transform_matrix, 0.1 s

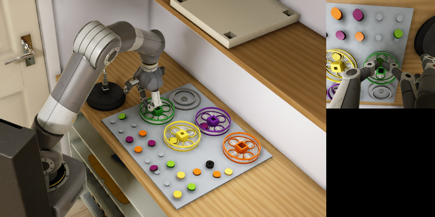R 538 -130 78, -1 0 -100, 51 86 -1, 5, tips 0 -15 176, 30 110 168, 0 13 178, -30 110 168. Base. Camera -702 -698 1283, 69 28 -67, 41 -91 4
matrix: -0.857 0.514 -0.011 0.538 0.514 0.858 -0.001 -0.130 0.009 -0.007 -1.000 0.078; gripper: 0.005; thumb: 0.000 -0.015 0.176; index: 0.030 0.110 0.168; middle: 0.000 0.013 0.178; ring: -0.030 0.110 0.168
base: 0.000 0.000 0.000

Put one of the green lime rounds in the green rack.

matrix: -0.858 0.513 -0.002 0.544 0.513 0.858 -0.001 -0.128 0.001 -0.002 -1.000 0.072; gripper: 0.000; thumb: 0.000 -0.012 0.175; middle: 0.000 0.009 0.176
